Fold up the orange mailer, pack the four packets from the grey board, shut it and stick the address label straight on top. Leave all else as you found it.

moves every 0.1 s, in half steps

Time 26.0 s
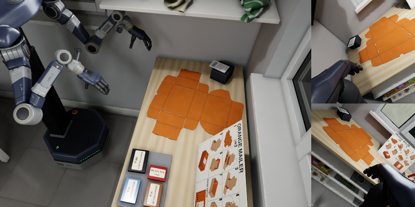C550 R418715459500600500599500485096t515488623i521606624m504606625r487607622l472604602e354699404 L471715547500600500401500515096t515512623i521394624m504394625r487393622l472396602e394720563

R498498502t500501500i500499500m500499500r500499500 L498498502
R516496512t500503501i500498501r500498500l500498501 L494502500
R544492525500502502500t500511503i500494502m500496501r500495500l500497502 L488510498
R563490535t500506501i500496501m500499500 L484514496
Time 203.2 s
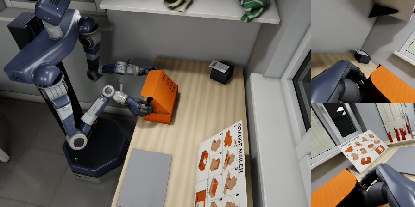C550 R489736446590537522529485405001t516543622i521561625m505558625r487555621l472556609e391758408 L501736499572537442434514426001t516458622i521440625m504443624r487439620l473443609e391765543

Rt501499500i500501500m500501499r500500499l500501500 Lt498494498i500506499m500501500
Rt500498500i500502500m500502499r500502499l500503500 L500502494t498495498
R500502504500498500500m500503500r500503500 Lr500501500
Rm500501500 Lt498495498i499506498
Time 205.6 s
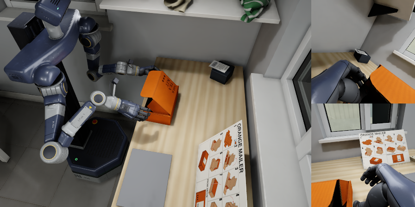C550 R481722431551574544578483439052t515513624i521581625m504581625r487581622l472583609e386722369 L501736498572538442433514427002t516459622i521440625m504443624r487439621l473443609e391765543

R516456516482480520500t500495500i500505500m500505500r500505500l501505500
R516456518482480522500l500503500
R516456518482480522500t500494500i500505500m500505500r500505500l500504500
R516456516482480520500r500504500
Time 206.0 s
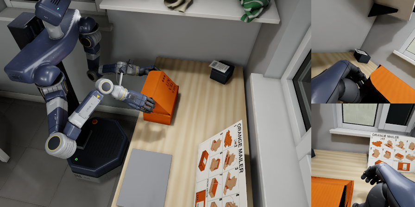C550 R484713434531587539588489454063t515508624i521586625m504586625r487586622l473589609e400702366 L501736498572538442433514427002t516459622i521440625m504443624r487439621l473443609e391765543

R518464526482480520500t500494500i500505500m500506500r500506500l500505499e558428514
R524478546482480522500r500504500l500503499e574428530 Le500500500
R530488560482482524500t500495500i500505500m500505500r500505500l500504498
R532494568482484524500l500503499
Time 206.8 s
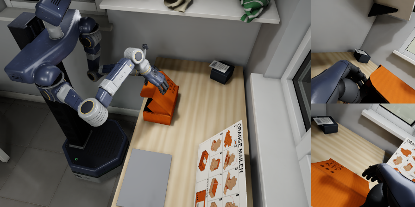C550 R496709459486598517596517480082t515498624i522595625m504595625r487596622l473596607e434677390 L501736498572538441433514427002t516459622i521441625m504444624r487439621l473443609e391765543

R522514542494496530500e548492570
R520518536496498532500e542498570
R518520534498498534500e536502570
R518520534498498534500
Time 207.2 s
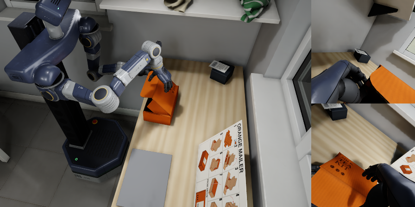C550 R500713467461591514589541481082t515498624i522596625m504595625r487596622l473596607e444676406 L501736498572538442433514427002t516459622i521441625m504444624r487439621l473443609e391765543

R516520530496498530500t500499500i499501500m500501500r500501500l499502499
R508520526496498522500
R498522518t500496500i500504500m500504500r500504500l499504498 Lt499497499i500502499
R488522510498500494500i500503500 Lt500499500i500499500
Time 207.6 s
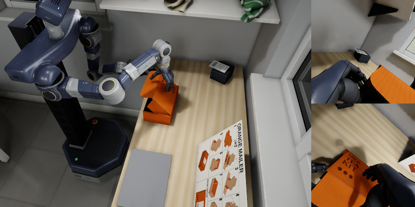C550 R500718472449585511583552481088t514495624i521599625m504598625r487598622l472596607e448678419 L501737498572538441433514427002t516459623i521441625m504444624r487439621l473443609e391765543

R486516502498500490500 Lt500501500m500499500l500499500
Lr500501500
hold
R498500500
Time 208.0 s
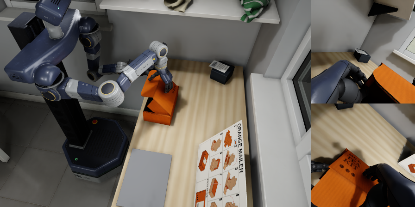C550 R499720472452587511585549481091t514494624i521600625m504599625r487600622l472597606e448679416 L501737498572538441433514427005t516460623i521439625m504443624r487440621l473442609e391765543

hold
Lt500502500i500498500m500497500r500498500l500497500
Rm501500500
L498498500i500497500r500498500
Lt500502500i500499500l500497500
L488492504t499506501i500499500m500496501r500497500l500493500
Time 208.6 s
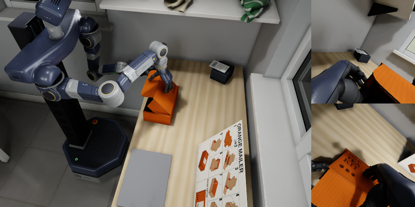C550 R499720472452587511585549481091t514494624i521600625m504600625r487600622l472597606e448679416 L501737498571538441433514427009t516463623i521436625m504440624r487438621l473439609e391765543

L470482508t499507501l500494500
L460478514t499509502i500497500m500494501r500495500l500494500
L462478520t500506501
L472480528t500507501i500495500m500495500r500495500l500495500
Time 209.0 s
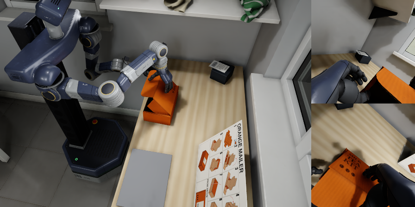C550 R499720472452587511585549481091t514494624i521600625m504600625r487600622l472597606e448679416 L494733501571538441433514427022t515471624i521434625m504434625r487433621l472432609e385764545

L484484538m500496500
L496488540504506502500t500505500i500495500m500495500r500496500l500495500
Rm499499500 L508488532510516506500
L514488526516522508500t500504500i500496500m500496500r500496500l500496500
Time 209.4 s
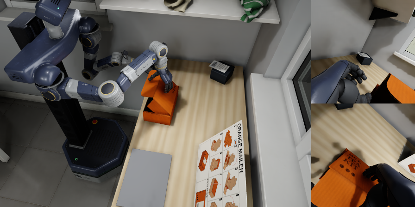C550 R499720472452587511585549481091t514494624i521600625m504600625r487600622l472597606e448679416 L493730509567542439428515432033t515477625i521429625m504429625r487429621l472427609e383763544

L516488524518526508500
Rm500499500 L516488522520530508500t500504500i500496500m500496500r500496500l500496500
Rm500499500 L514488520520530508500
L514488518520530510500t500504500i500496500m500496500r500496500l500496500
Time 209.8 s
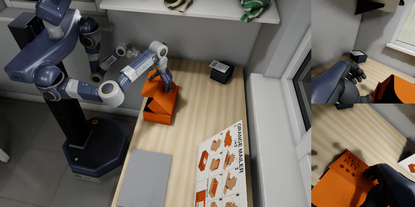C550 R499720472452587511585549481091t514494624i521600625m504600625r487600622l472597606e448679416 L497728514550555433415518451041t515481625i521425625m504425625r487425621l472422609e397765539

L516488518520530510500m500498500
L518490516520530508500t500504500i500497500m500497500r500496500l500496500
L520496508520530504500
L522500500518530500500t501505500i500496500m500496500r500496500l500496500
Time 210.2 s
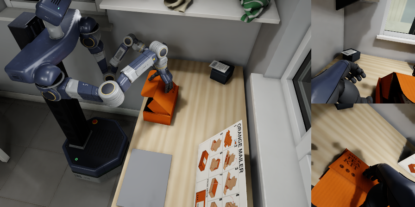C550 R500720472452587511585549481091t514494624i521600625m504600625r487600622l472597606e448679416 L501727517531568433405519475048t514484625i521422625m504422626r487421621l472418609e417763538

L522502498518530498500
L522502496520530498500t500505500i500495500m500496500r500496500l500496500
Rm501499500 L524502494520528500500t500503500i500497500m500497500
L524502494518528500500t500504500i500496500m500496500r500496500l501498500
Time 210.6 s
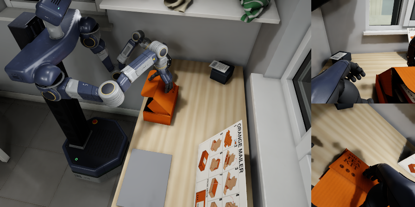C550 R499720472452587511585549481091t514494624i521600625m504600625r487600622l472597606e448679416 L506728517516577438402521501057t515489625i521417625m504417625r487417621l472414609e430759540

L522502496518530498500l500498500
Rm500499501 L522502496520530498500t500504500i500496500m500496500r500496500l500497500
L524502494520530498500m500497500
L524502494518530498500t500504500i500496500m500495500r500496500l500497499
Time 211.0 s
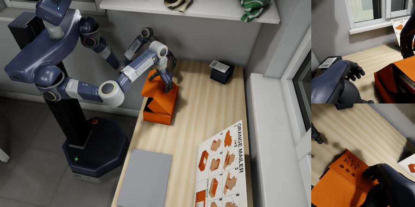C550 R500720472452587511585549481091t514494624i521600625m504600626r487600622l472597606e448679416 L511729516503586448406520527065t515493625i521413625m504413625r487413621l472410609e440753543

L522502494518530498500m500497500l500497499
Rm500499500 L522504488516530498500t500503500i500497500m500497500r500497500
L522506480514530496500
L522508474510532494500
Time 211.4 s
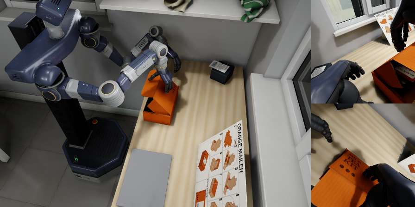C550 R500720472452587511585549481091t514494624i521600625m504599626r487600622l472597606e448679416 L516731514494591460416517551071t515496625i521410626m504410625r487409621l472407608e449747545

L522510466506534492500
L524510464504532490500
Rm500499500 L522510462506532490500
L522510462506534492500
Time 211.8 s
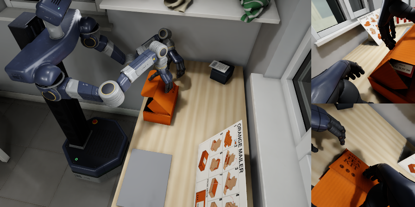C550 R500720472452587511585549481091t514494624i521600625m504599625r487600622l472597606e448679416 L522734506489594467433518572072t515496625i521409626m504409625r487409621l472407608e454742544

L522510464504534492500
L522510464504534492500
L522510462504534492500
L522510464506532490500
